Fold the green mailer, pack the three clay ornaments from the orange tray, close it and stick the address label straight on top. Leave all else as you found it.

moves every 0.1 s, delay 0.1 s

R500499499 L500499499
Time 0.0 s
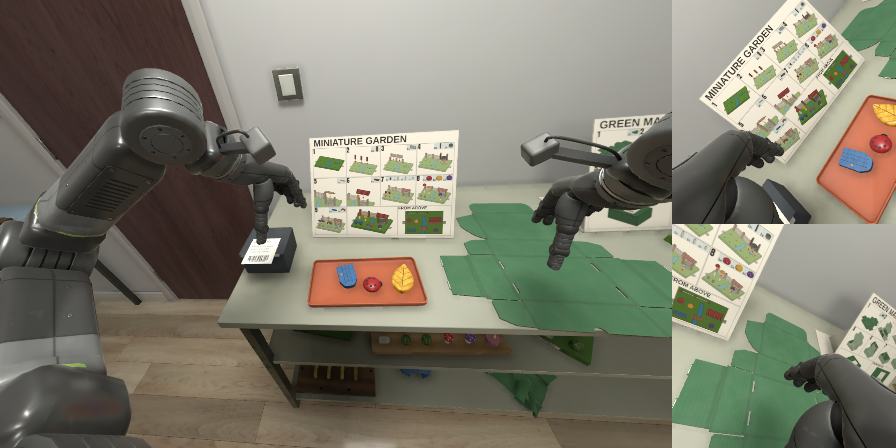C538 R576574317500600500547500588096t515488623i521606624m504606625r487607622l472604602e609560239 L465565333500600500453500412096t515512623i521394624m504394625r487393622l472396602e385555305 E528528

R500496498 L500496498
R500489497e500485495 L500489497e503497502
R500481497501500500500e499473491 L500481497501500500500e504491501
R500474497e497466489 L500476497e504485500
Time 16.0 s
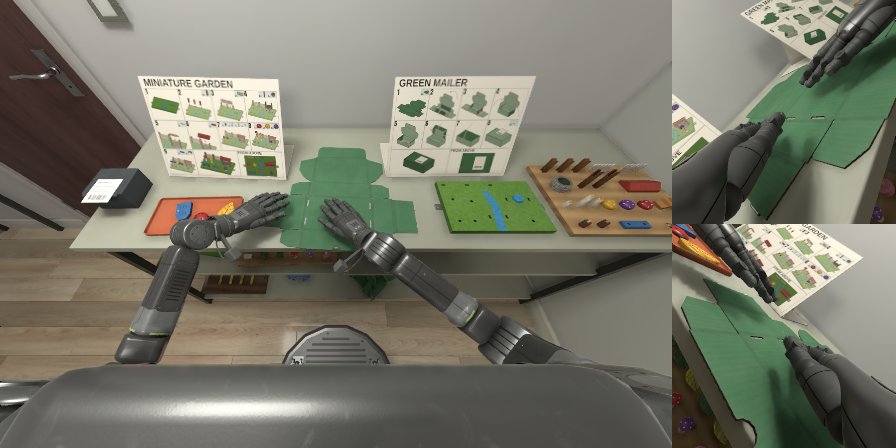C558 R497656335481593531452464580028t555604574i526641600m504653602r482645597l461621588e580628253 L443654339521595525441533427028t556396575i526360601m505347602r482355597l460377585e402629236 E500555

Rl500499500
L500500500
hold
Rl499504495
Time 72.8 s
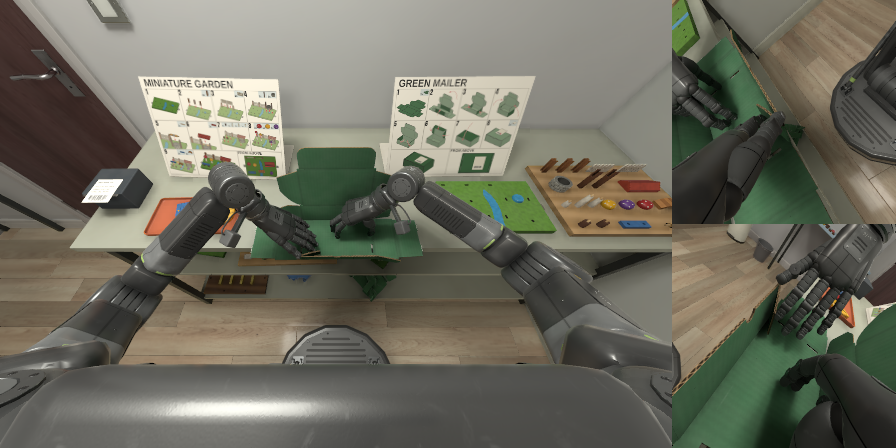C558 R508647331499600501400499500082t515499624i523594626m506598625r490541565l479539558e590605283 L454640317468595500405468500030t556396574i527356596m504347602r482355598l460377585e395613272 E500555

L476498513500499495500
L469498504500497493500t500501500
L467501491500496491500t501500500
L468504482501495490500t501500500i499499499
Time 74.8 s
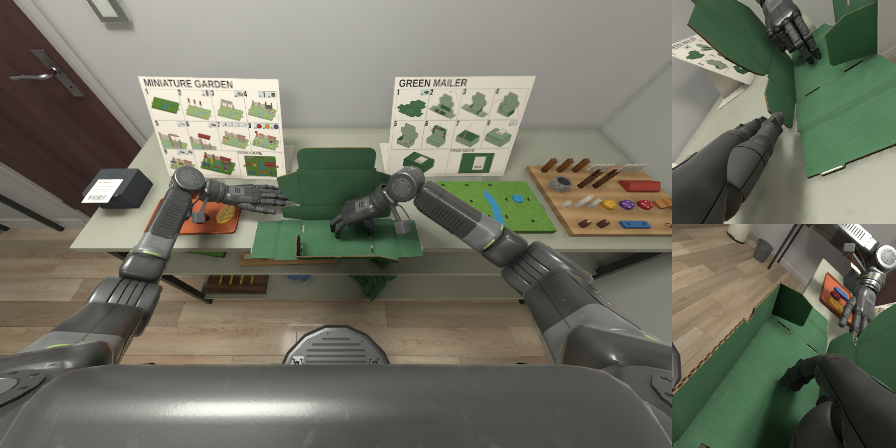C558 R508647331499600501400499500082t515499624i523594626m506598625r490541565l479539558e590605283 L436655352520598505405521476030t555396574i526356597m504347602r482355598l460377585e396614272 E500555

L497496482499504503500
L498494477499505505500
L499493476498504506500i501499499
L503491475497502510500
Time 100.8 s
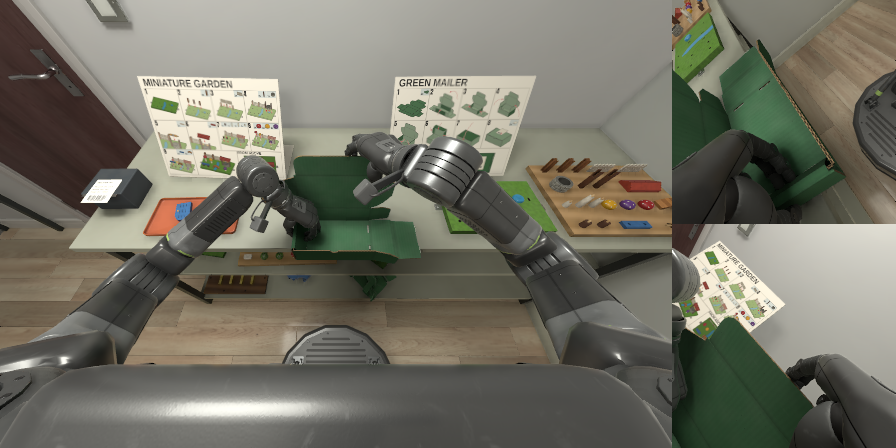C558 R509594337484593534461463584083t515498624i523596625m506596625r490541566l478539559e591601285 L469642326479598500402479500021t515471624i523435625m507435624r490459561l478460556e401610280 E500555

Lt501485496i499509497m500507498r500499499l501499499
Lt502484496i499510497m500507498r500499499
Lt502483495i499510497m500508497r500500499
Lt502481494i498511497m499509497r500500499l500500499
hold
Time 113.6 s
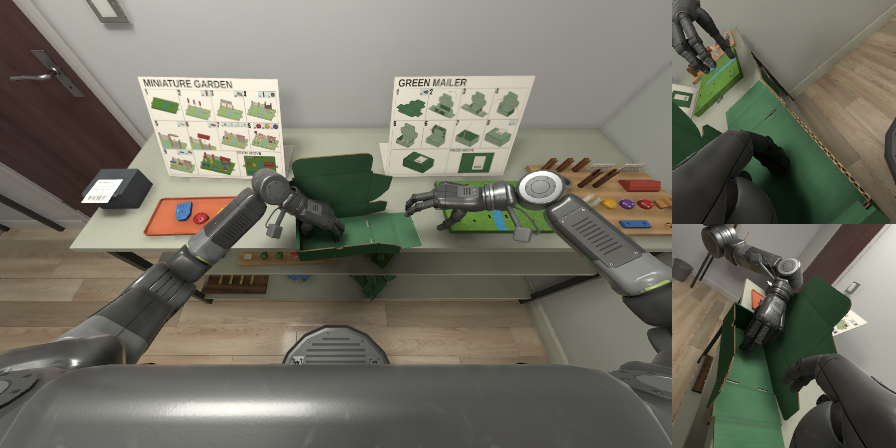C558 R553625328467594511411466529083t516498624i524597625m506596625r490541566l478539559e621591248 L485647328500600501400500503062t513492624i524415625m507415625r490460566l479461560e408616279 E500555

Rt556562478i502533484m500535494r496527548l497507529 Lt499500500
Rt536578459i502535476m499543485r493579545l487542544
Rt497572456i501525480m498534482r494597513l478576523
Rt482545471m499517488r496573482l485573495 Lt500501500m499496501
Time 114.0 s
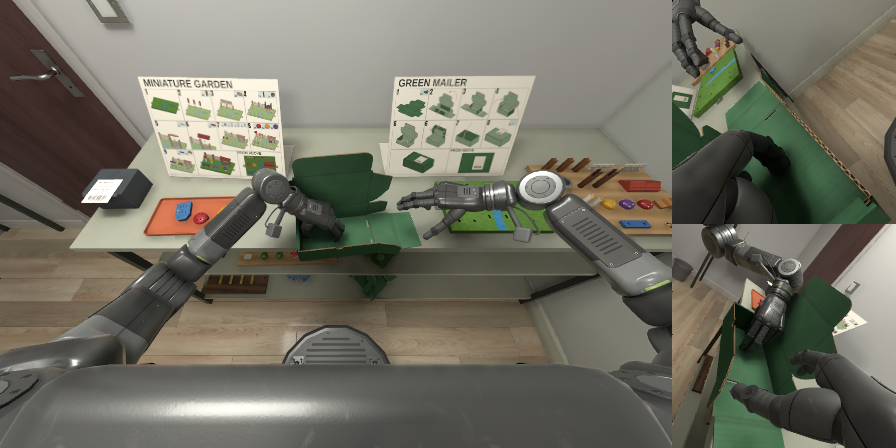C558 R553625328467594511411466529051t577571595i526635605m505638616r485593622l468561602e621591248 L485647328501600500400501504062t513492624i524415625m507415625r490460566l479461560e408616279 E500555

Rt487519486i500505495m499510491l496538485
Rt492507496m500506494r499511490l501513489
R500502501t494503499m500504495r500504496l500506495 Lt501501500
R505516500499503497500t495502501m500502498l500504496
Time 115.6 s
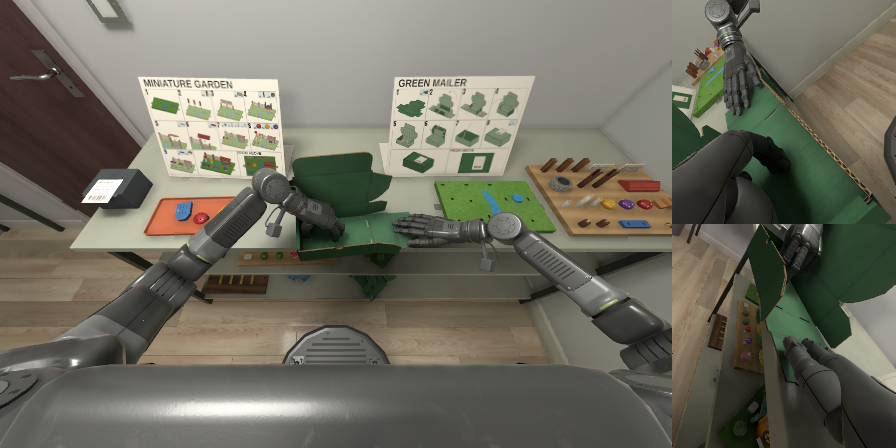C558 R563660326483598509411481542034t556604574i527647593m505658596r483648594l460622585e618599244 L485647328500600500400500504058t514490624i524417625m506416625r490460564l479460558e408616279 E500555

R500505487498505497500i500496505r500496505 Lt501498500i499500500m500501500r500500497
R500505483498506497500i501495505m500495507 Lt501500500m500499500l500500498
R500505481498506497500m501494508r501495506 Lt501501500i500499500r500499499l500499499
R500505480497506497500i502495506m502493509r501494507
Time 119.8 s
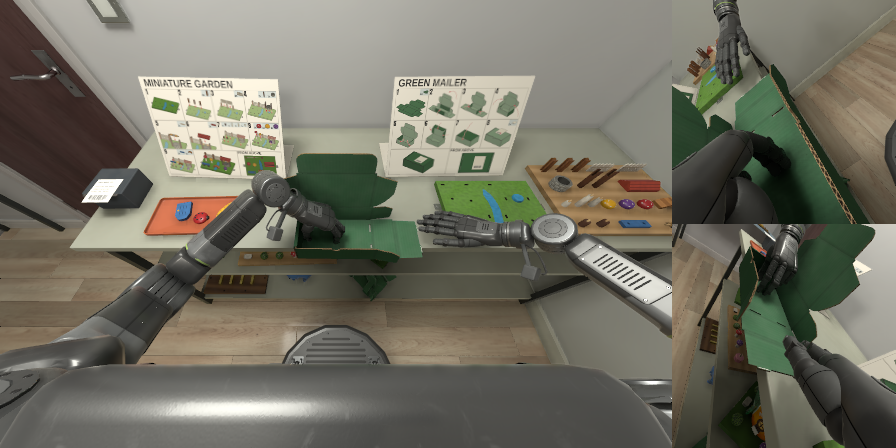C558 R574647319480597511415477547029t556604574i526643597m505653602r482645597l460623585e626584235 L485647327501600501400501502061t515492624i524416626m506415625r490459566l479461560e407616278 E500555

Lm500496501
hold
Li499496499m500496501
hold
Re497507497 Lt500500501
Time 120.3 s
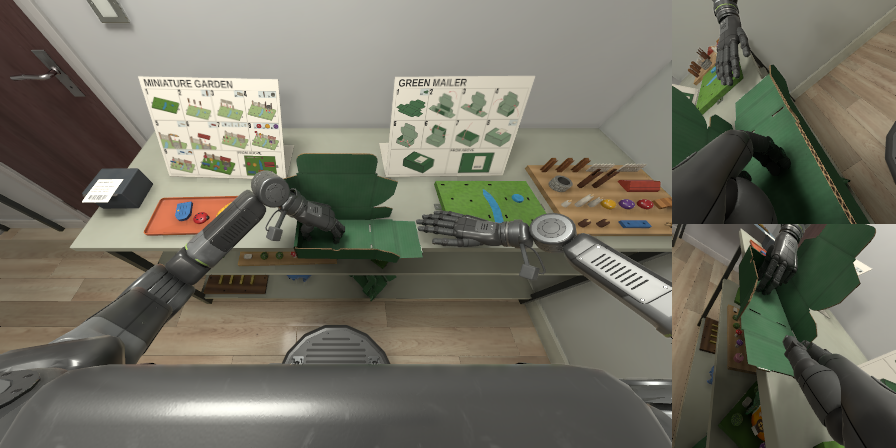C558 R574648319480597511415477547029t556604574i526643597m505653602r482645597l460623585e626584235 L485647327501600501400501502062t515492624i524415625m506415625r490459566l479461560e407616278 E500555

Re492519493 Lm501495502
R499500502e488528491
Re484533490 Li499497501
Re480535491
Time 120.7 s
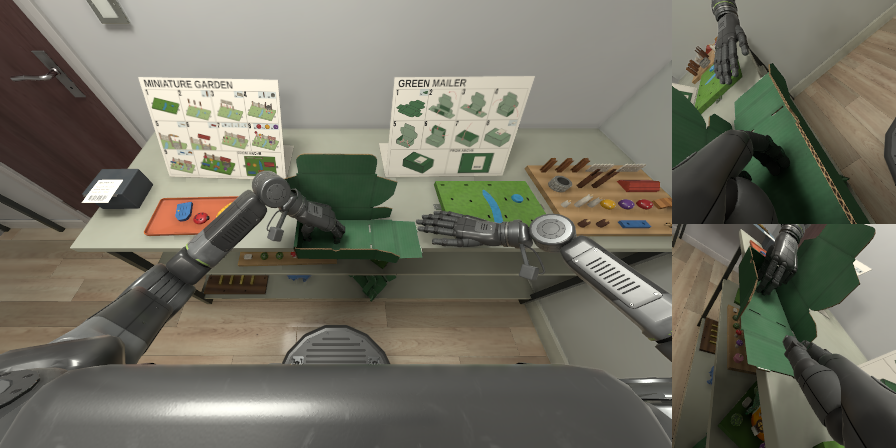C558 R574648320480597511415477547029t556604574i526643597m505653602r482645597l460623585e621595232 L485647327500600501400500502062t515492625i524414625m507415625r490459566l479461560e407616279 E500555

Re477536493 Lt500501500
Re474536495 Lm500494502
Re472535498
Re469534501
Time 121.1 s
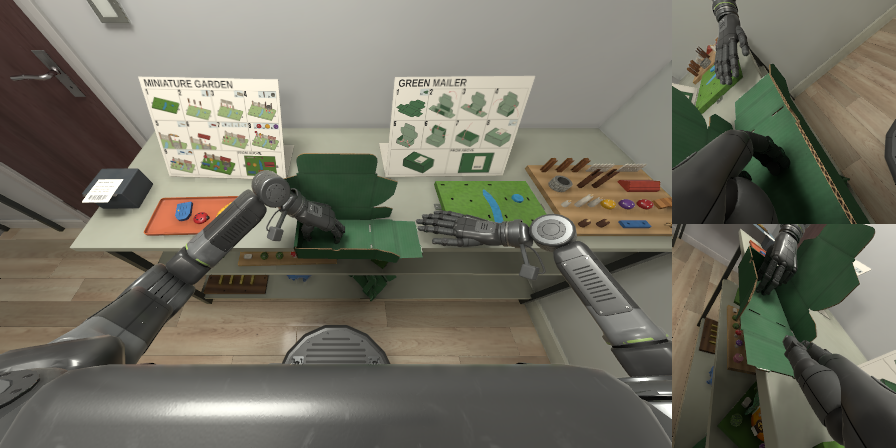C558 R574648320480597511415477547029t556604574i526643597m505653602r482645597l460623585e611610230 L485647327500600501400500502062t515491625i523414626m506415625r490459566l479461560e407616278 E500555

Re466532504
Re464530507
Re463528510
Re470521509
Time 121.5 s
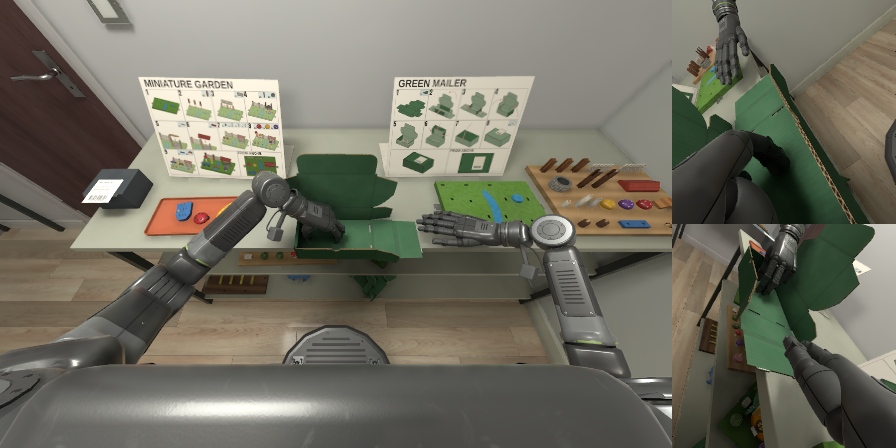C558 R574648320480597511415477547030t556604574i526643597m505653602r482645597l460623585e595624233 L485647327500600501400500502062t515491625i523414626m506415625r490459566l479461560e408616278 E500555

R500500501 Li500498500
Lt500502500m500494502
hold
Lm500493502
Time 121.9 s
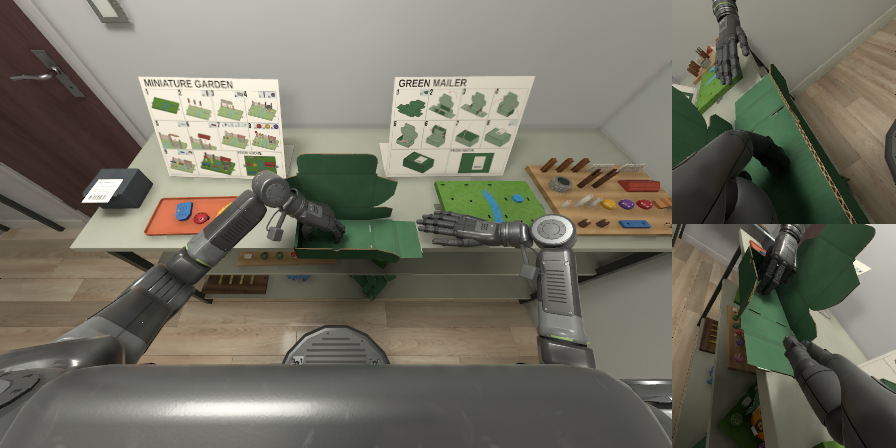C558 R574648320480597511415477547030t556604574i526643597m505653602r482645597l460623585e592626234 L485647327500600501400500502062t515492624i523414625m506415625r490459566l479461560e408616278 E500555

R499500502
R498500512500498500500
R496500526500495499500
R494500539499492499500
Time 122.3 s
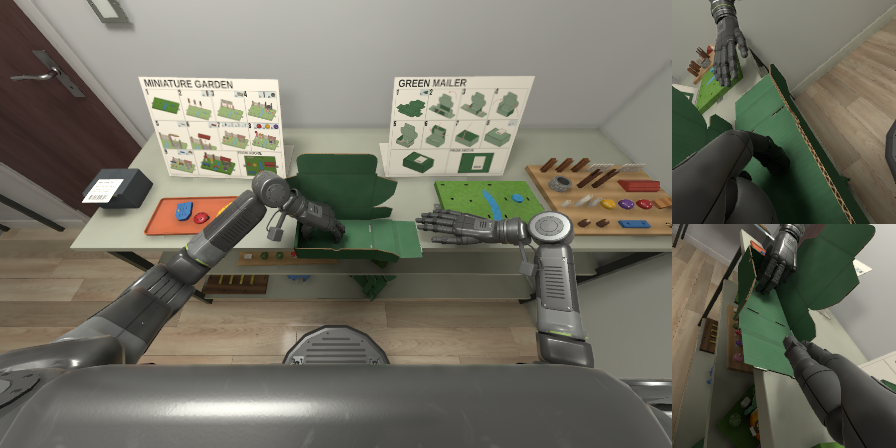C558 R574648324480597511413478544030t556604574i526643597m505653602r482645597l460623585e593625240 L485647327500600501400500502062t515492624i523414625m506415625r490459566l479461560e408616279 E500555

R493500546499490499500e497490554 Lm500492502
R493500550500490499500
R492500549500490499500 Lt499502500i500499500
R483502540500491500500 Lm499492502
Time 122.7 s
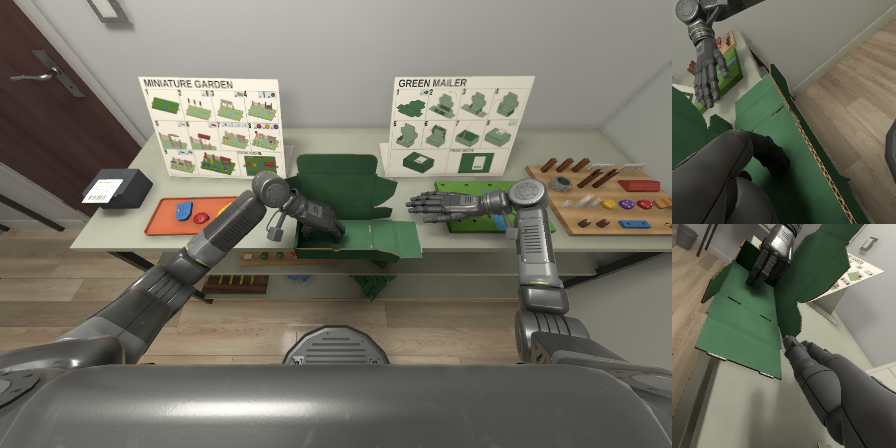C558 R571648344480598506407479531030t556604574i526643597m505653602r482645597l460623585e591619263 L485647327500600501400500502062t515492624i524414625m507415625r490459566l479461560e408616278 E500555

R471505527500494500500
R464508512
R462508502 Lm499491502
R473506497
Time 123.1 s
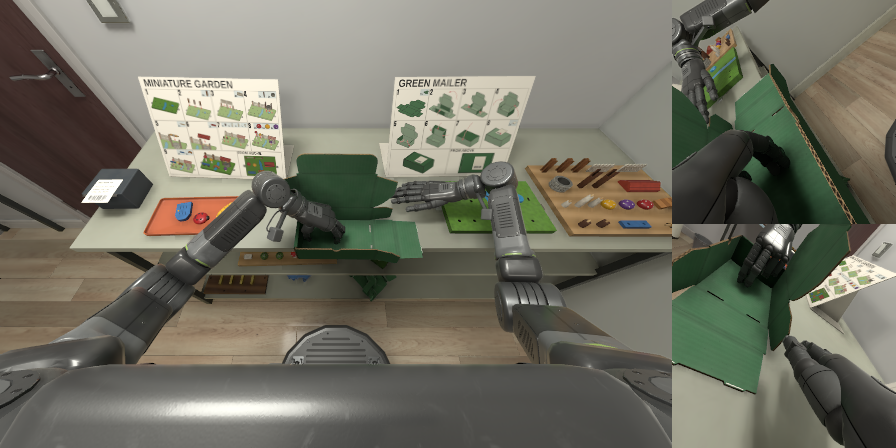C558 R557651350480598505406479526030t556604574i526644597m505653602r482645597l460623585e584619270 L485647326500600501400500502062t515492624i523414625m506415625r490459566l479461560e408616278 E500555

R488502499501500500500
R499499493500498498500
R503497484499495497500 Lm499491502
R503493477498495493500 Lt499503500
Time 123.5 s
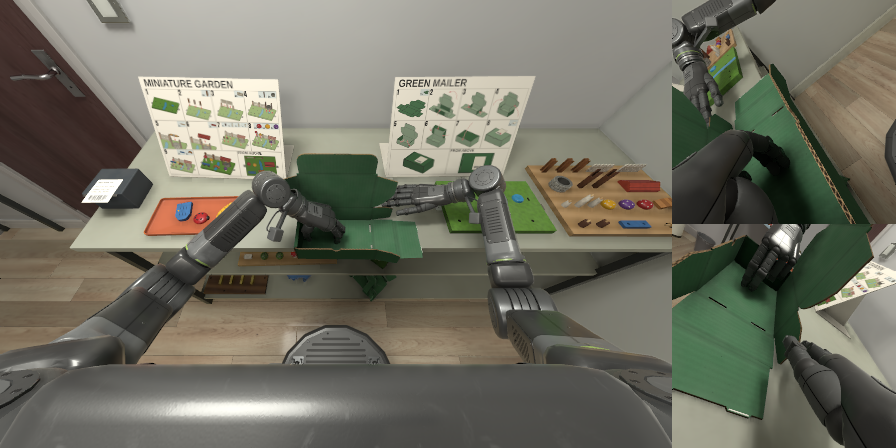C558 R555651346482598505404482523030t556604574i526644597m505653602r482645597l460623585e585620268 L485647326500600501400500502062t515492624i523414625m506415625r490459566l479461560e408616278 E500555

R500490476497496489500
R495487476497499486500i501499500
R490486475496503485500 Li501500500m499490502
R485486475496505486500i503500499
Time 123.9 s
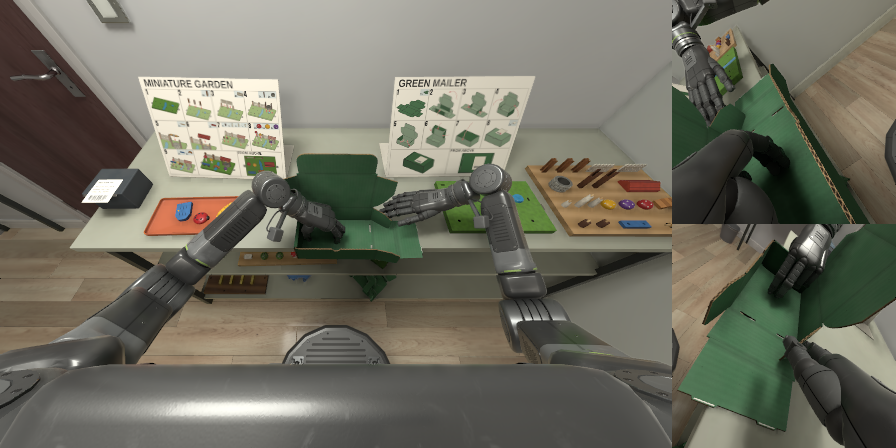C558 R554646336501600500403501523029t556604574i524642598m504653602r482645597l460623585e588621262 L485647326500600501400500502062t515492624i523414625m506415625r490459566l479461560e408616278 E500555

R482486475496506487500i503501499e497505494
R479488477497505490500i503502498e501501497
R476490478497503493500i503502499e505498499
R473494482498504494500i500501500m501501498e499500502
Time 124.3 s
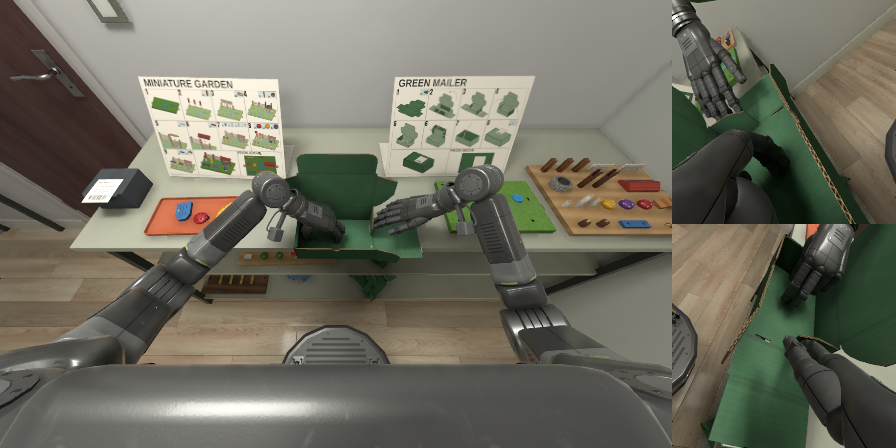C558 R546640325517598495406517530029t556604574i528644596m503652604r482645597l460623585e589621260 L485647327500600501400500502062t515492624i524414625m506415625r490459566l479461560e408616278 E500555

R470497487498506495500i499499501m501502498e492503504 Lm499489502
R469502492498505497500i499500499m501502497e493500508
R471506498499502498500i499500499m501502498e493500509
R473509501i499500500m501500500 Li501501500
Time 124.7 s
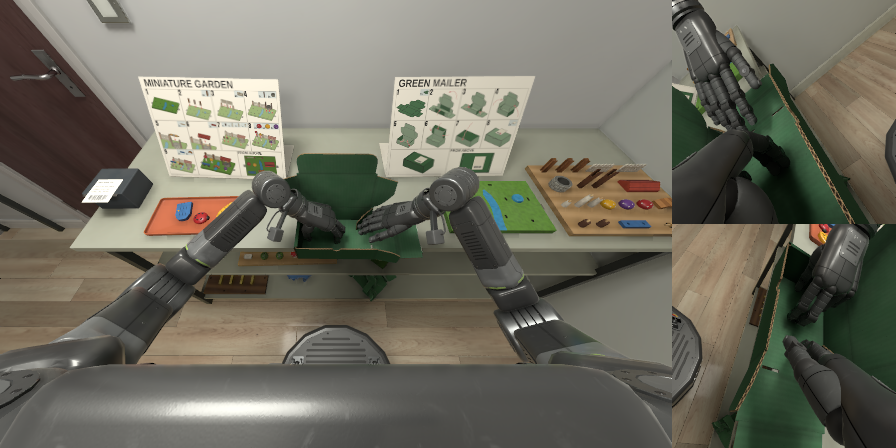C558 R534641320522597492409523535030t556604574i527644596m504654601r483644598l460623585e586622263 L485647327500600501400500502062t515492624i524414625m506415625r490459566l479461560e408616278 E500555

R474510502499500500500i500500501m500500501
R481507502499500500500l500501499
R492503502
Rm500501498 Lm499489502
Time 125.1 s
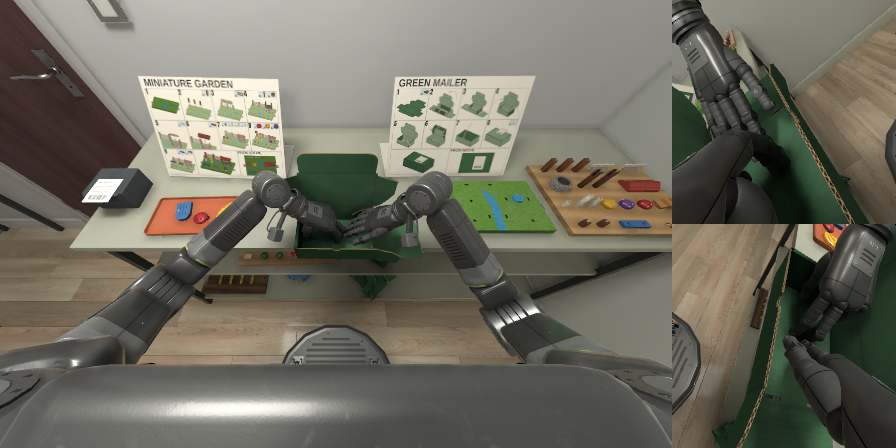C558 R526643320523597491410524535030t556604574i527644597m505654602r483645597l461622586e582623265 L486647326500600501400500502062t515491624i524414625m506415625r490459566l479461560e408616278 E500555

hold
Rl499501499 Lt500504499
Rm500501498 Lm499488502
R511496502m500501498 Li500501501
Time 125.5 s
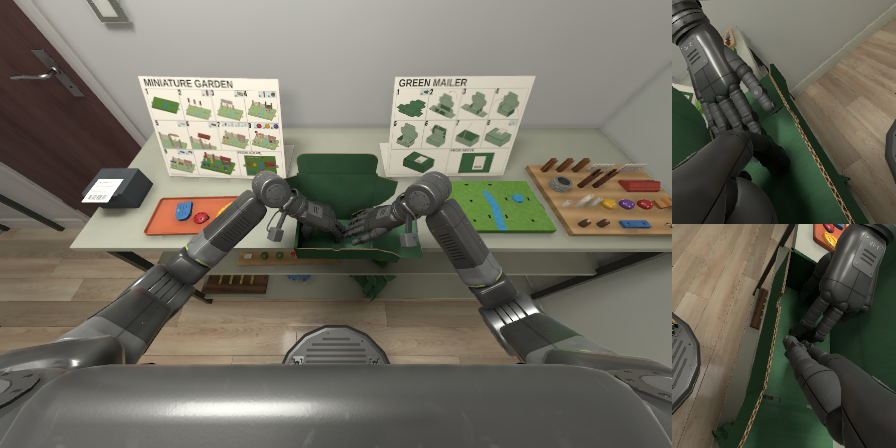C558 R526644320522597491410524535029t556604574i527644597m505652604r483645597l460623585e582623265 L485647326500600501400500502065t515494624i524414625m506415625r490459566l479461560e408616278 E500555

R526491502500500501500m500502497l499501498 Lt500501500
R537490505501498502500l499500499 Li499502501
R539493508501496504500m500503496
R537498513501495505500 Lt500499501i499503500
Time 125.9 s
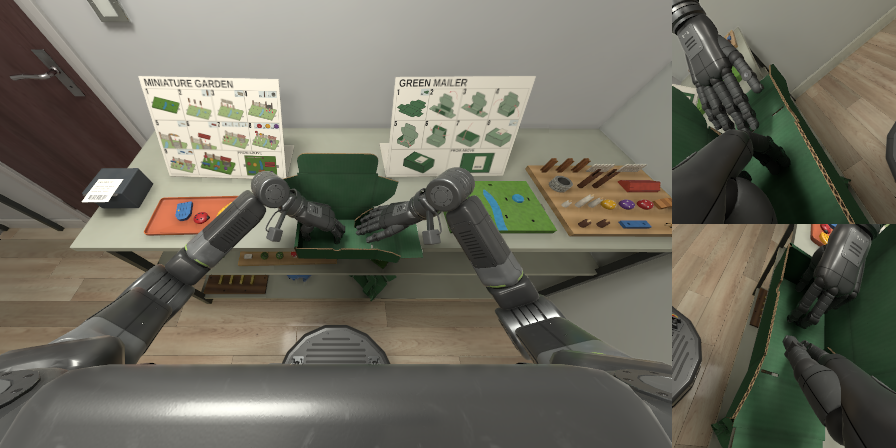C558 R539640322520598493408521533029t556604574i527644597m505651605r483645597l459623584e591620262 L485647327501600501400501502066t515495624i524414626m506413625r490459566l479461560e408616278 E500555

R535503518501495505500l501500501 Lm500490502
R535505520501496505500 Lt501498501m500491502
R537504519502498505500e511493496
R534502501501500504500 Lt501497500
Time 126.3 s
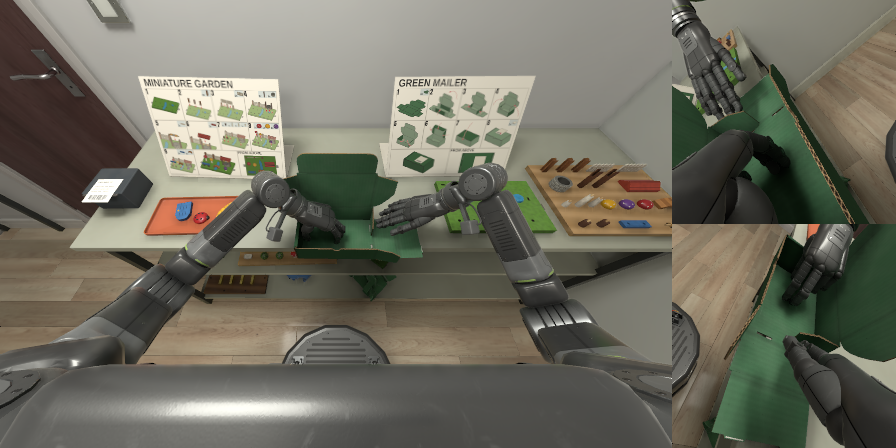C558 R554641329512599496405513528029t556604574i527644597m505651606r483645597l460623585e597616260 L485647326501600501400500502066t515494625i524414626m506413625r490459566l479461560e408616278 E500555

R527501476501503502500 Lm500492502
R517502456501504501500 Lt500496500i499503500
R508503446500504502500e516501442
R503504445500504502500e511500439 Lt500495500m500493502
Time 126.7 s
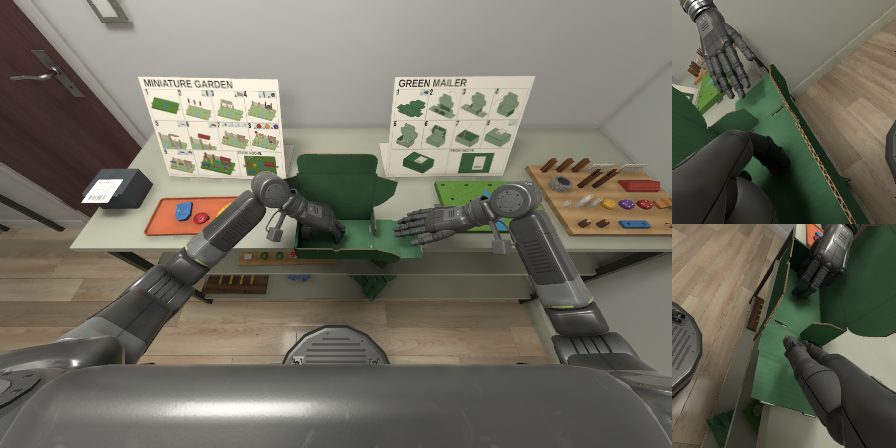C558 R562642313509600498406509532029t556604574i527644597m505651606r483645597l460623585e604616242 L485647327501600501400501502066t515494624i524414626m506413625r490459566l479461560e407616278 E500555

R502505444500505502500e507496436
R502506445500505501500e502493434 Lt501494500
R501506445499505502500i500497503e495491432
R487507458499504501500i500499500e488496450 Lm500494502
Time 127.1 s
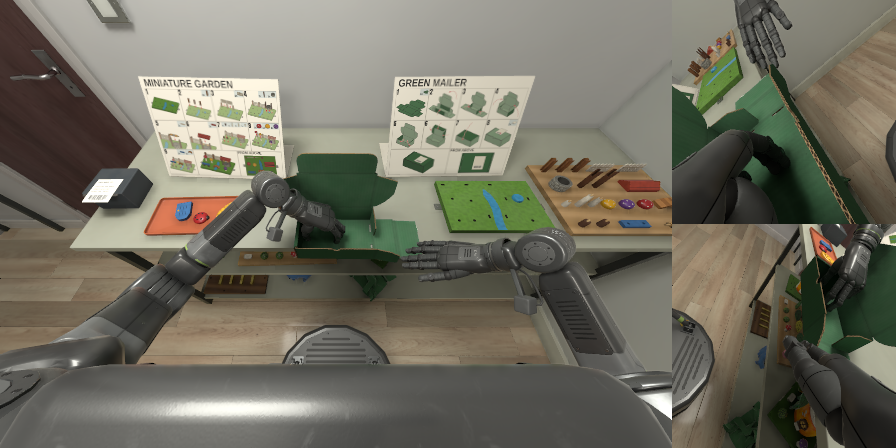C558 R563644290505600499408505539028t556604574i527643598m505651606r483645597l460623585e605613214 L485647327501600501400501502064t515493624i524414625m506413625r490459566l479461560e407616278 E500555

R467509474499502501500e483506475 Lt501495500i499503500
R454509492i500502498e481516500
R453509503e480522514
R466505506
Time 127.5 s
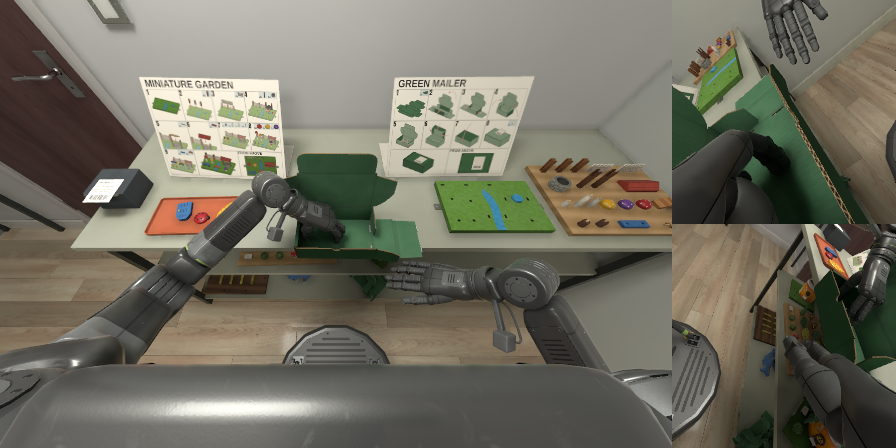C558 R546648284505600498409505541028t556604574i527644597m505651606r483645597l460623585e597619211 L485647327501600501400501502063t515492624i524415625m506413625r490459566l479461560e408616279 E500555

R486502504500500500500 Lm500495502
R500499509500499499500
R506497518499497498500
R510495525498495497500 Li500503500
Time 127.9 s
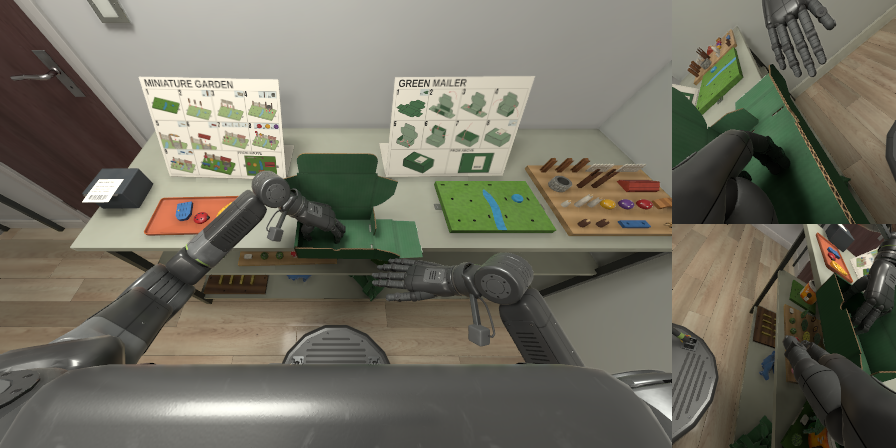C558 R544648287507600498408507539028t556604574i527644597m505651606r483645597l460623585e596621217 L485647327501600502400500502062t515491624i523415625m506413625r490459566l479461560e408616279 E500555

R511493527498494496500 Lt500497501m500496503
R513492528499492497500l499501499
R514490529499491497500 Li500502500
R512490531499490498500l498500499e503496537 Li500499500m500496502
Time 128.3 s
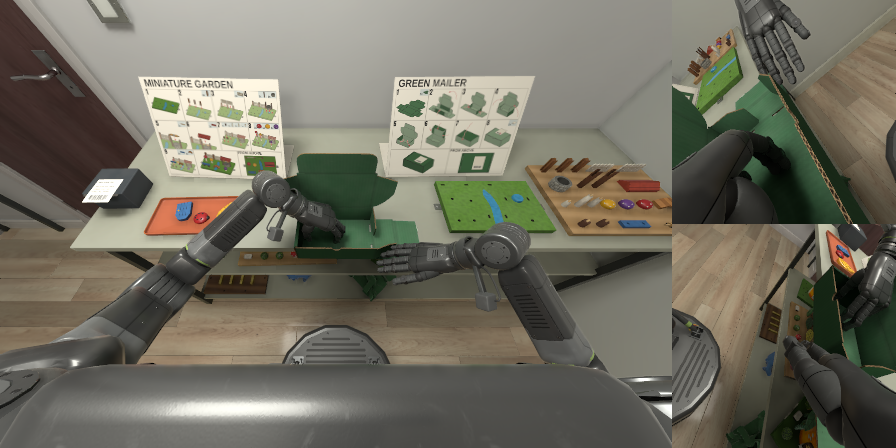C558 R550644298512599497405512528028t556604574i527644597m505651606r483645598l461624585e601620233 L485647327500600502400500502061t516491625i523417625m507414626r490459566l479461560e408616279 E500555

R508491533499490499500e499497538 Lt499497500i500498500
R502493535500490499500e496497539
R498493535500490498500r497501498l500500501e493496540 Lt499497499i500498500m499496502
R490493532500491495500e489495542 Li500497500
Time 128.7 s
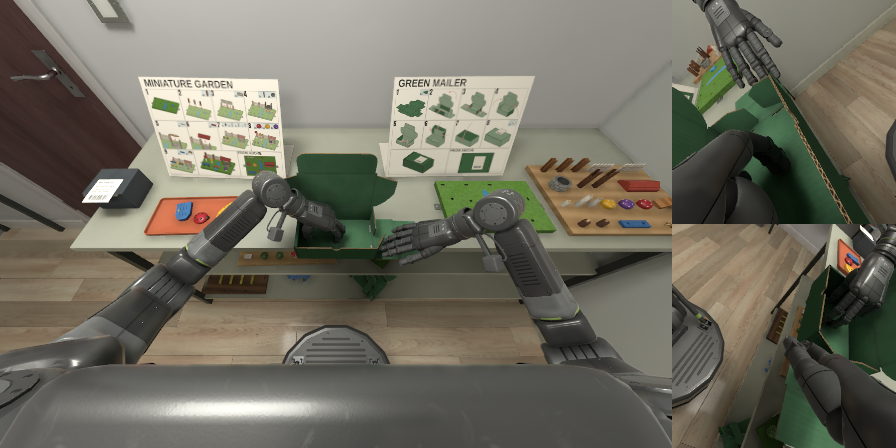C558 R552641312515599498402515513028t556604574i527644597m505650606r483644598l460623584e599618250 L485647327500600502400500502061t515491625i523416625m507414625r490459566l479461560e408616278 E500555

R482492529499493492500m499503496e491489545
R474493523499494490500m498504495l500500499e490488544 Lt499498500
R470495517500495491500m498504494r501500501l500501498e489487539 Li501497500
R471498505500498493500i500499500m500504495r497500500l501500500e493489526 Lt499499500i501496500m499497502
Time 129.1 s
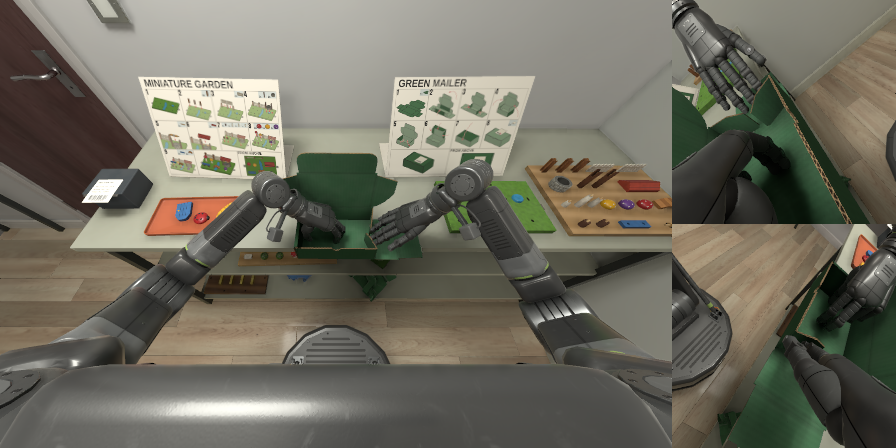C558 R543638321527596499404527502028t556604574i526642599m504651605r485646596l460623585e595614268 L485647327501600502400500502061t515490624i523416625m506413625r490459566l479461560e408616278 E500555

R475498493500500494500r497499502e499490515
R484499489i501501498l500499501e501495506
R494500494i501503496m500501499e502499501 Lt499500500m500498502
Ri501504496
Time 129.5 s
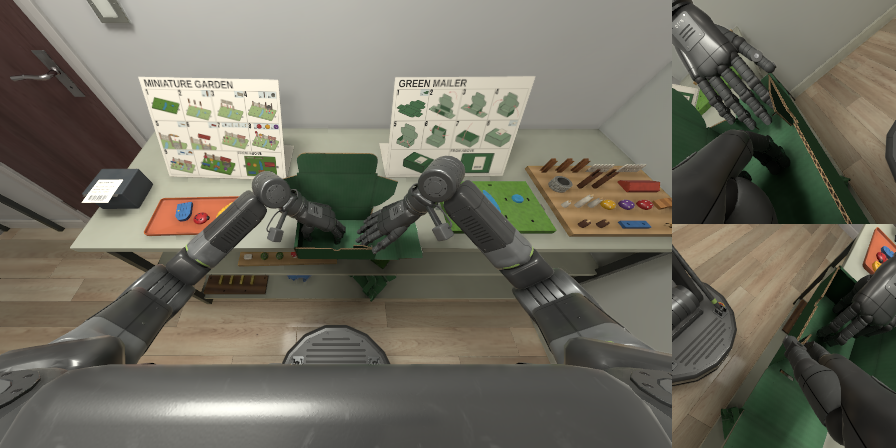C558 R536638318533594499406533502028t556604574i526642598m504651605r482645598l460622585e595611272 L486647327500600501400500502062t515491624i524414625m506413625r490459566l479461560e408616278 E500555

Rm500501498 Li500499500
Rm500501498
Rm500501499 Lt499500500
R509497505500500502500i501500500m500501499
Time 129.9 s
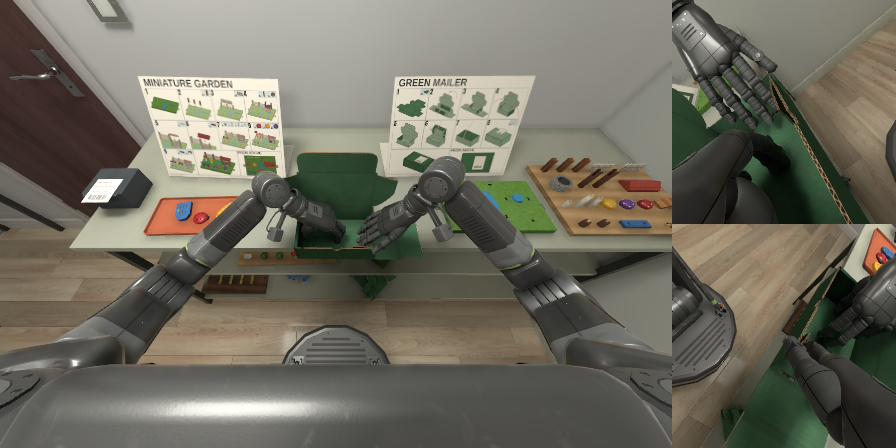C558 R536638318532595499405532502029t556604574i526644596m504650606r482645598l460623585e595611272 L486647326500600501400500502062t515491624i524414625m506414625r490459566l479461560e408616278 E500555

R523492510500501505500m500501498 Lt499501501
R523493510500501505500m500501498
R512497505i501499501m500502497 Lm499499503
hold
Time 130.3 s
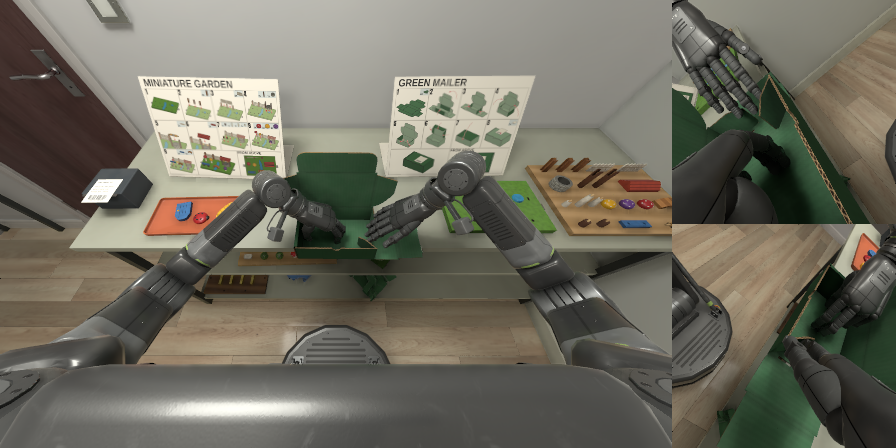C558 R543635321527596499404527503029t556604574i527644596m504652603r482645598l460623585e599608269 L485647326500600501400500502062t515492625i524414625m506415625r490459566l479461560e407616278 E500555

Lt499501500i500500501
Li500501500
Lm500497502
hold
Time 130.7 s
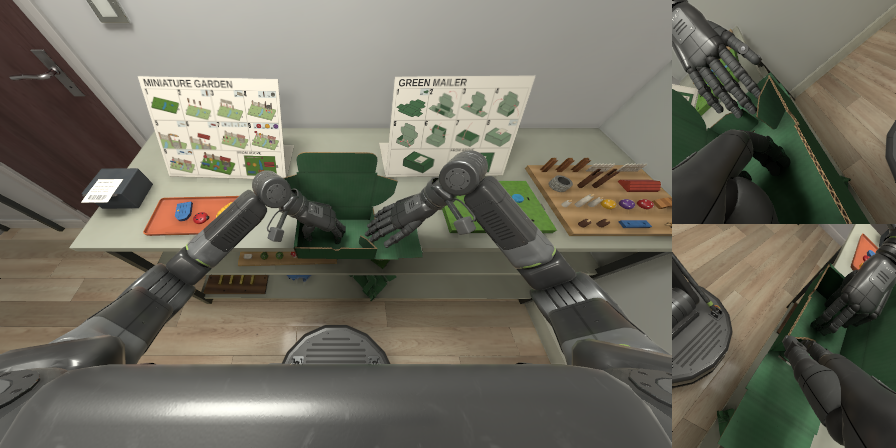C558 R543635321527596499404527503029t556604574i527643597m504653602r482645598l460623585e600608269 L486647326500600502400500502062t515492625i524414625m506415625r490459566l479461560e408616278 E500555

R504499497500501501500 Lt500501499
R516497488500503505500i500501500
R528497480500505509500 Lm500497502
R536498477500505510500
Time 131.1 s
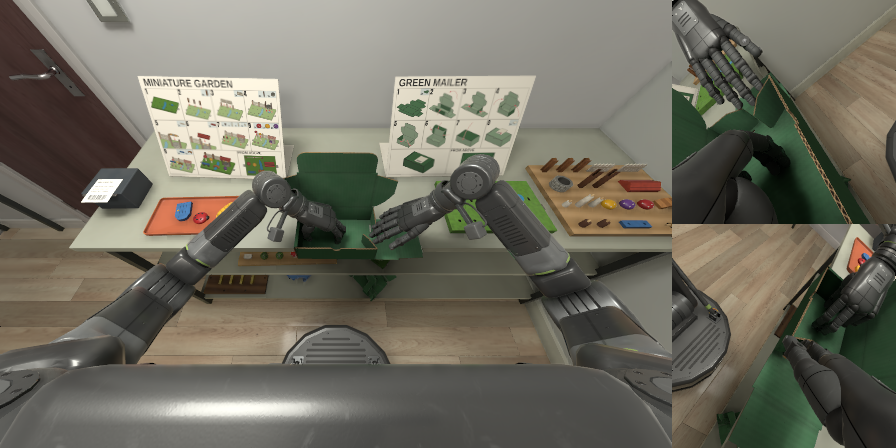C558 R549635316520598499402520507030t556604574i527644596m504653602r482645598l460623585e607607260 L486647326501600501400501502063t515492624i524414625m506415625r490459566l479461560e408616278 E500555

R534502478501507509500 Li499501500
R527507479502511508500e524487448 Lm500496502
R517512478503514508500i500500499e516490446
R507516476503515508500
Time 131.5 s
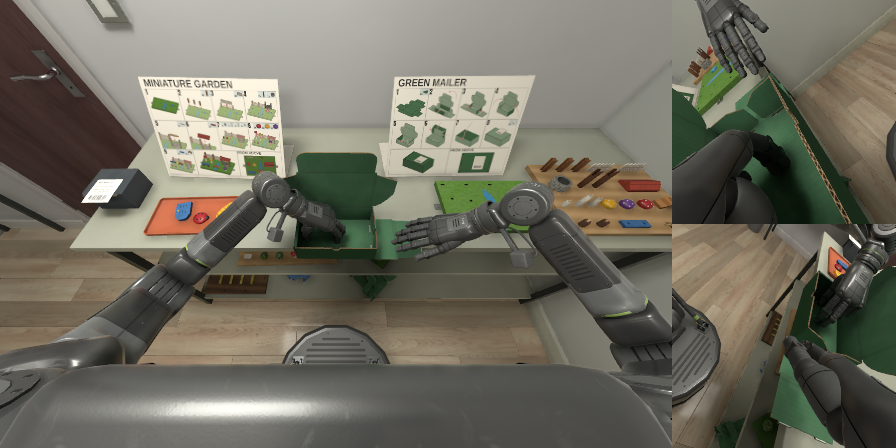C558 R560637306507600500403507523030t556604574i527644597m504653602r482645598l460623585e617601238 L485647327501600501400501502063t515492624i524414625m506415625r490459566l479461560e407616278 E500555

R500518475503516509500i500499500 Lt500500501
R497519475504517509500
R497519474504517509500i500500501
R498519474503516509500e476509438 Li500502501
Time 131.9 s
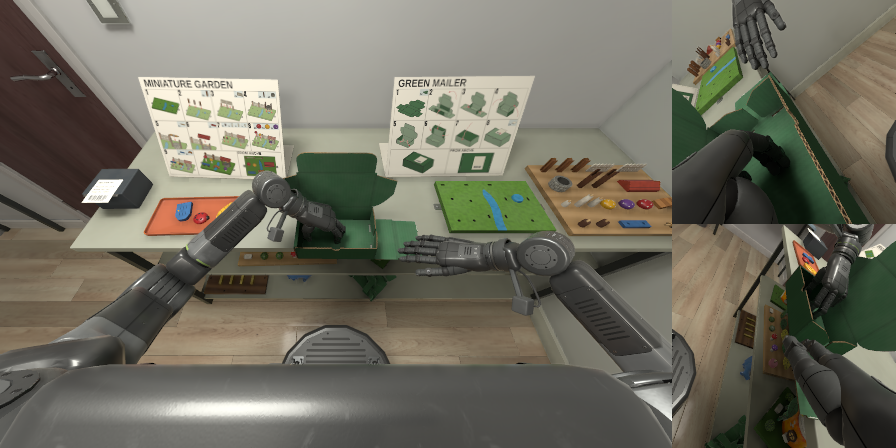C558 R559645296494600507411491545029t556604574i527643597m504653602r482645598l460623585e615601214 L485647327500600501400500502062t515492625i524414625m506415625r490459566l479461560e407616278 E500555

R498520474503516509500e469509439
R498519476503516509500
R498515479503513507500
R499508490502507503500 Lt500501500
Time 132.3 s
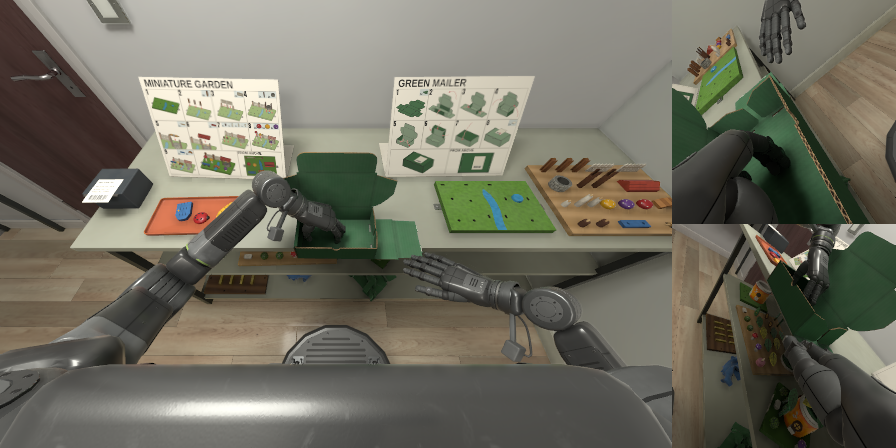C558 R559652285483598515426478563029t556604574i527644597m504653602r482645598l460623585e602604191 L486647327500600501400500502062t515491625i524414626m506414625r490459566l479461560e408616279 E500555

Lm500496502
R500501502499500500500
R499500501
Lt500501500i499502500
